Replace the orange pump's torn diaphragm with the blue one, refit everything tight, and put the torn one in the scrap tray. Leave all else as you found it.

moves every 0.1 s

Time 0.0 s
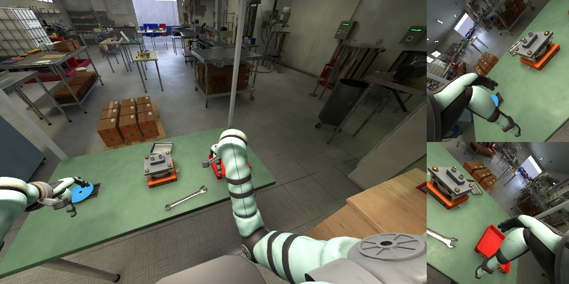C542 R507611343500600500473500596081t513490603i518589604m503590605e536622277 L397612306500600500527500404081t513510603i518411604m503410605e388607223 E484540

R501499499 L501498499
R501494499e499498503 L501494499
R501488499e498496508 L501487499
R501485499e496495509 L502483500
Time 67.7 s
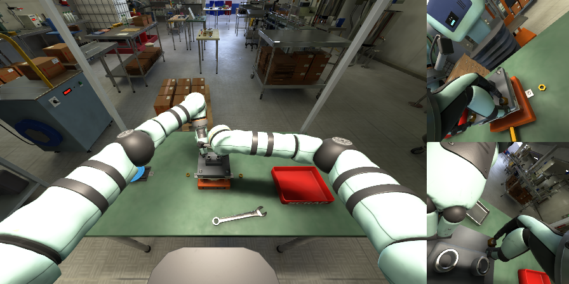C547 R517621346500600500542500591012t513522605i513556605m505537562e579572304 L491621347501600499470501595012t513478605i513443605m505464562e454568307 E500542

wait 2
R499498499
hold
Rt500506500i500496500 Lt499494500i500505500
R499498500500499500500 L497499497
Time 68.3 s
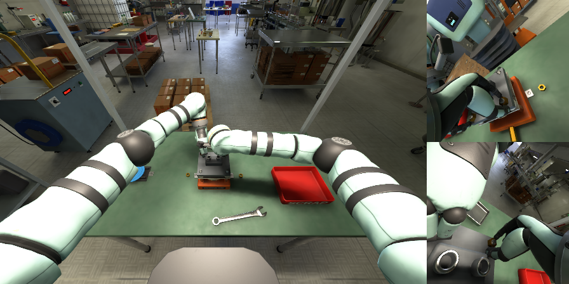C547 R517621346500600500542500591011t513523605i513556605m505537562e579572304 L491621347501600499470501595011t513477605i513444605m505464562e454568307 E500542

Lt499494500i500506500
Rt500502499i500498499 Lt500497499i500502499
Rt500507497i501493498m500500499 Lt501493498i501507498m500500499
Rt501513495i502488496m500500497 Lt502487495i502512495m500500497
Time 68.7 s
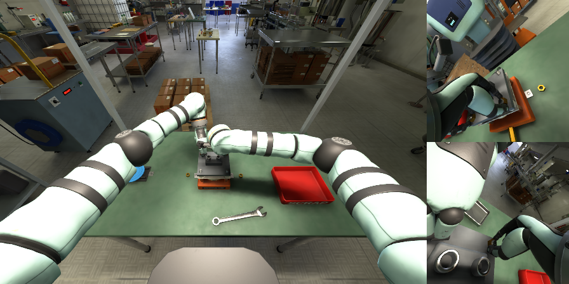C547 R516621347500600500542500591005t513528604i513553605m505537561e578572304 L490621347500600500470501595006t512474605i513448605m505464561e453568307 E500542

R500498499500494500500t501513495i502487495 L499499497500493500500t502484494i502514495
R500498499500482499500t502513496i502487496m500500497 L499498497500482500500i502514495m500500497
R500498499500469500500t501513496m500500497 L499498498500470500500t502484495m500500497
R500499499500457500500t501512496i501489497e532499489 L499498498500458500500t504484495
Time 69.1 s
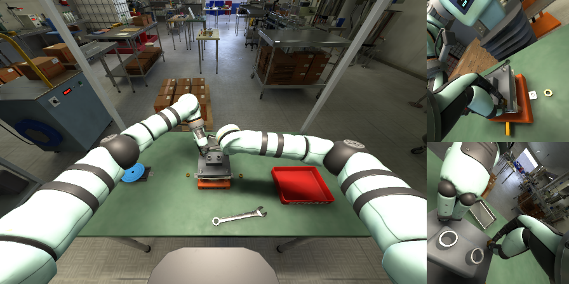C547 R516620347500600500508500600000t514532603i514549604m505537557e585573302 L491621347500600500440500580005t508474604i513449604m505464558e443571307 E500542

R500501499500450500500t500505499i500495499m501500497 L499498498500451500500t506484495m500500497
R500502499499448500500t500506498i500494498 L500498498500448500500
R500502499499450500500t500508497i501493497m500500498 L500498499500447500500t508484495i502512496m500500498
R500503499499452500500 L500498499500447499500m500500498
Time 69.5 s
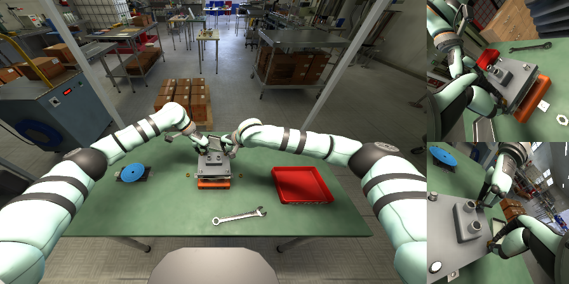C547 R516620347500600500436500577000t513531603i514548603m506537555e597570297 L491621347498600500401498513004t510473604i513449605m505463555e420578301 E500542

R499503498500454500500t501510496i502492497m500501498 L499498499501448499500
R499502497500455500500 L499498499501449499500
R499503497499454500500 L499499500500450499500m500499499
R499503497499451500500 L499499500500452499500
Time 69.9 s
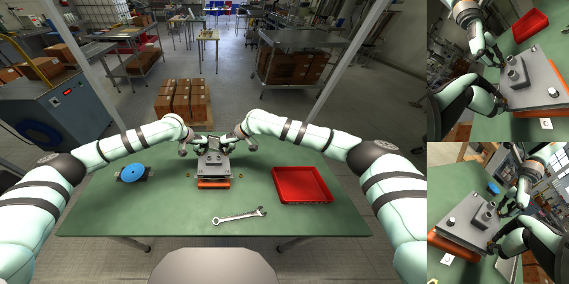C547 R516619347500600500401500517000t514532603i514548603m506538553e596569298 L491621347499600499419499441004t513472604i513448605m505463553e409577297 E500542

R499503497499448500500 L498499499501452499500
R500503498499446500500 L499499499501451500500
R500503499499446500500 L499499499500449500500t501487495i502515495
R499503499500446500500 L499499499500448500500
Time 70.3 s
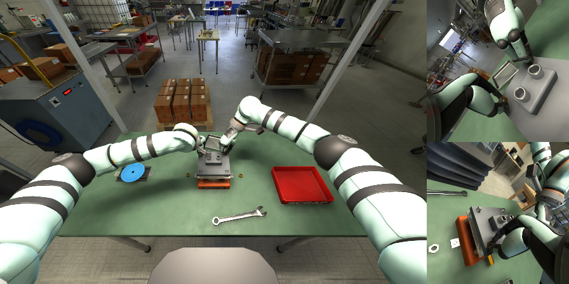C547 R516619347499600499420499440000t514531603i515548603m506538553e579570305 L490621347500600499482499402004t514471604i513447605m505463553e414579298 E500542

R499503499500449499500 L499499498501450501500
R499503499500454499500 L499499498501454501500
R499503498500466499500 L499499499501467501500
R499503498500484499500 L500499499501485501500
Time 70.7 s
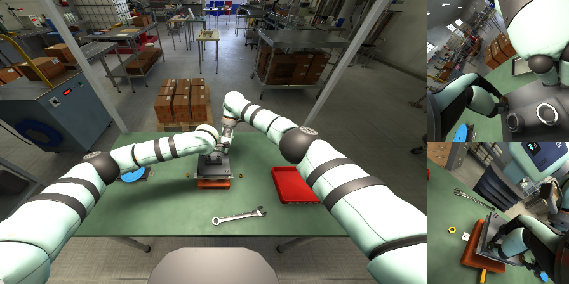C547 R516619347499600499466499406000t515531603i515548603m506538553e556566308 L490621347500600500538500408004t515472604i513448605m505463553e427582302 E500542

hold
L499499499500499500500
hold
Lt499487496
R500499499
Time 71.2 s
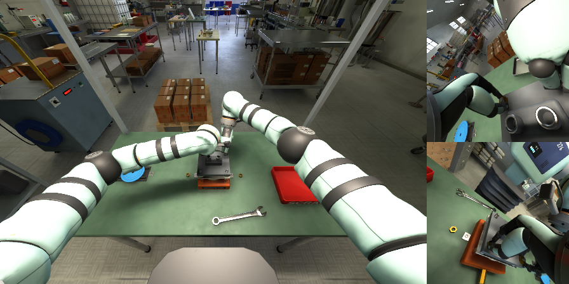C547 R516619347500600499467499406000t515532603i515548604m506538553e554566308 L490621347499600500540500408004t514472604i513448605m505463553e428582302 E500542

hold
R499499498
hold
R500498498
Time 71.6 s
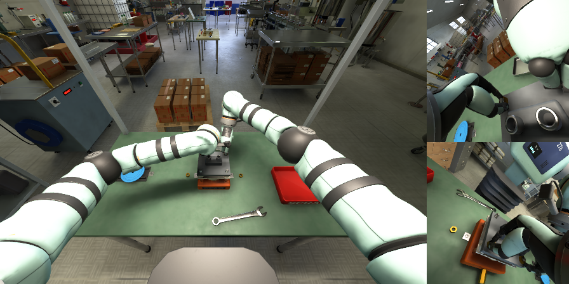C547 R517619347500600499467499406000t515532603i515549604m506538553e554566307 L490621347499600500540500408004t514472604i513448605m505463553e428582302 E500542

hold
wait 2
Rt500506498i501490496 Lt498486495
R499500498t499504499i500491497 Lt499493498i501508498
R499503497500499500500t499497501i500499499m500499504 Lt501500500i500501500
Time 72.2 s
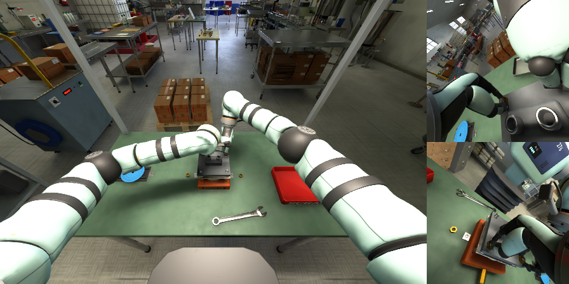C547 R517619347500600499467499406000t515536601i514549604m506538553e554566307 L490621347499600500540500408005t514472604i513448605m505463553e428582302 E500542

R498504497t498488503i499507501m500498505 Lt500501500i500499500
Rt498485503i499510502m499499508 Lt500502500i500499500
R499504498t497483503i498510502 Lt499502500i500498500
Rt496482503i499505501 Lt500503500i500498500
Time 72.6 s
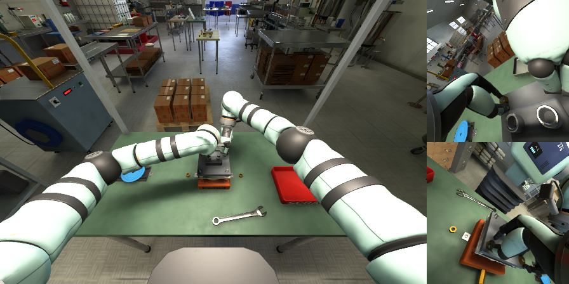C547 R516619347500600500468500405003t515531602i513557606m505536561e554566308 L490621347500600500540500408008t514475604i513445606m505463553e429582302 E500542

R501501499t496481503i500501500 L500496500t499505500i500495500m500500502
R501491499t498492501m500500501 L501490499m500501506
R501486497t500501500 L501486498t499503500i500497500m500500505
R500486496t501505500 L500486498m500500505
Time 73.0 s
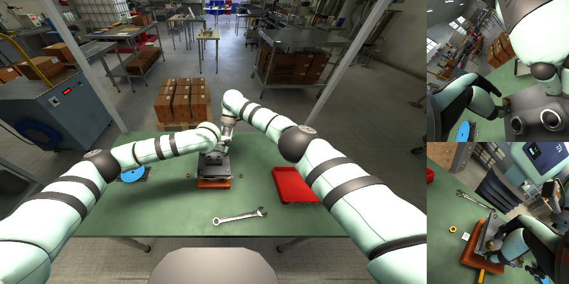C547 R516618347500600499468499405019t512515605i513558606m505536562e555565307 L491618347500600500540500408014t513479604i513441606m505463558e429580302 E500542

R500489497 L500490498i500501500m500499503
L500495498m500500502
Lm500500502
hold
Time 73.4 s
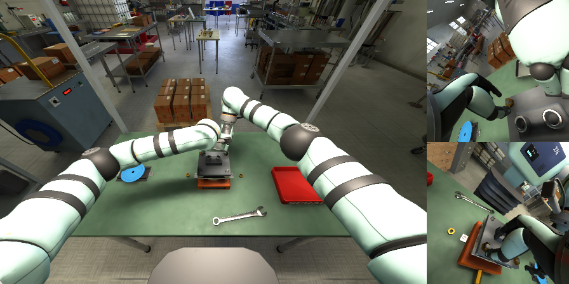C547 R516615347500600499468499405015t513520605i513558606m505536562e556564308 L490616347500600500540500408015t513480604i513441606m505463560e429579303 E500542

hold
Lm500500501
hold
hold
R502503497 L501503500
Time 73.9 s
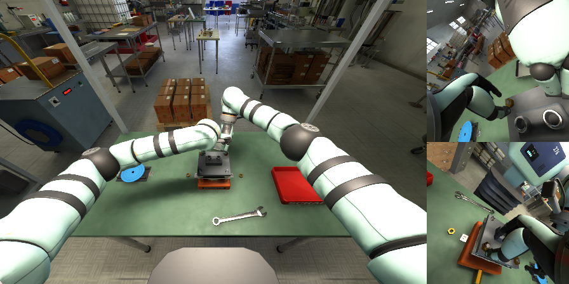C547 R516615347500600499468499405015t513520605i513558606m505536562e556564308 L490616347500600500540500408015t513480604i513442606m505463562e429579303 E500542

R502508497 L501507500
R502510497 L501509499
R501508497 L501508499
R500504498 L500504498
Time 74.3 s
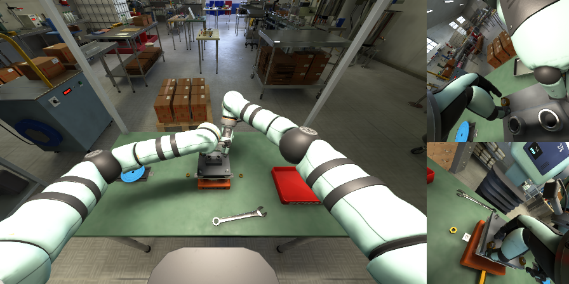C547 R517620346500600499468499405015t513520605i513558606m505536562e556567307 L491620347499600500540500408015t513480604i513442606m505463562e429581302 E500542

L500500498
hold
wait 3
Rt500502500i500498500 Li500502500
R501498498500502500500 L500498499500502500500t500496499i500506499
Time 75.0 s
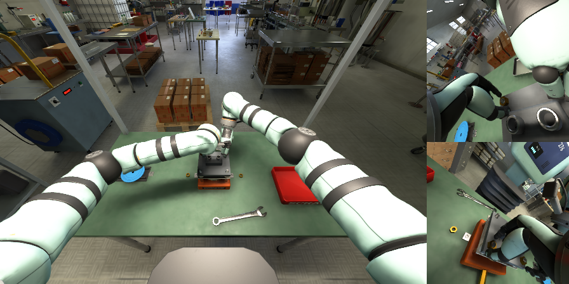C547 R517620347500600499468499405015t513520605i513558606m505536562e555567307 L491620347500600500540500408014t513480604i513442606m505463562e429582302 E500542

R501498497500512500500 L500497499500512500500t500499500i500501500
R500498497501525500500 L500497499500524500500
R500498498501538500500e543516495 L500497499500536499500
R500498498500548500500 L500497500500546499500
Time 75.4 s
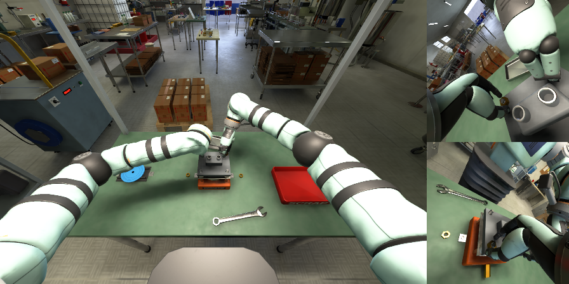C547 R517620346501600500437500422012t513521605i513556606m505536562e568571306 L491620347500600500506500400013t513478604i513443606m505463562e421581300 E500542

R500498498500552501500 L500498500500551500500
R499498498501553501500i499502500 L500498499500551500500
R499499498501553501500i499501500 L500498499500549499500
R500499499500553501500 L500499499500548499500
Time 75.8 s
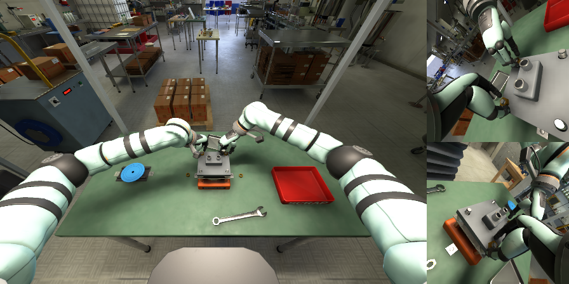C547 R516620346501600500400501492013t513521605i513557606m505536562e590576299 L491620347499600500435499424013t513479604i513443606m505463562e410578297 E500542

R500499500500550501500 L501499499499548499500
R500499500501547501500 L501498499499548499500
R500499500501546501500 L500498499500549499500
R501498501501545501500 L500499498500551499500
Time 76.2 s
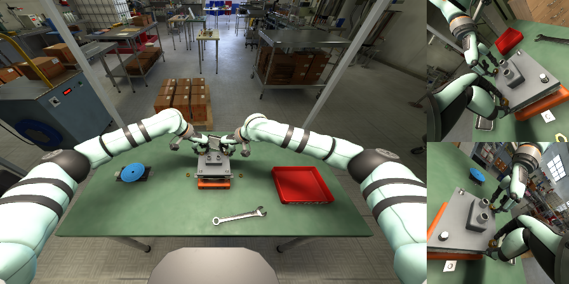C547 R517620346500600500421500562013t513521605i513557606m505536562e598573295 L491620347499600500401499488013t513479604i513443606m505463562e413576299 E500542

R501498500500546500500 L500499498500552499500
R501499499500549500500 L500499499500552500500
R500499499501551500500 L499499499500552500500
R500500499501552500500 L499500498500551500500
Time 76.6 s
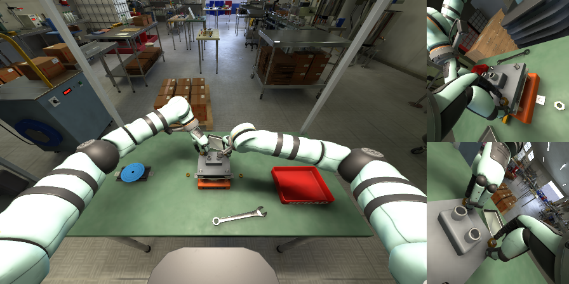C547 R517620346499600499483500599013t513522605i512557606m505536562e592576298 L491620347501600500422501563013t513479604i513443606m505463562e432573306 E500542

R500500498501549499500 L500500498501548501500
R500499498501541499500 L500499498501541501500
R500499498501524499500 L500499498501524501500
R499499499500509499500
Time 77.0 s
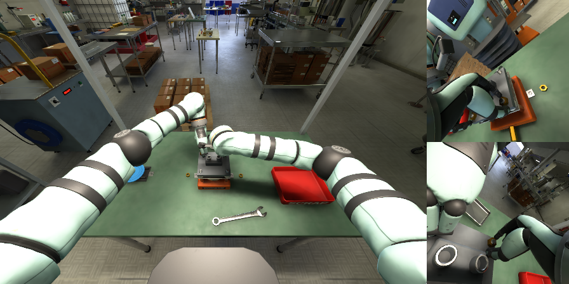C547 R517621346499600501540499592013t513522605i512557606m505536562e579578301 L491621347502600499469501595013t513479604i513443606m505463562e453568307 E500542

L499498498
hold
hold
hold
hold
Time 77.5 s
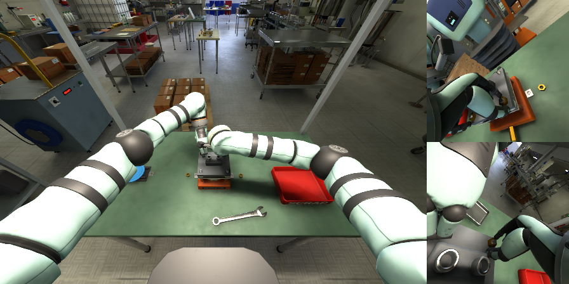C547 R517621346500600500542500591013t513522605i512557606m505536562e578578302 L491621347501600500470500595013t513479604i513443606m505463562e453568307 E500542

hold
Rt500500499 L499498497
R500499499 L498498496
hold
L499498498500501500500
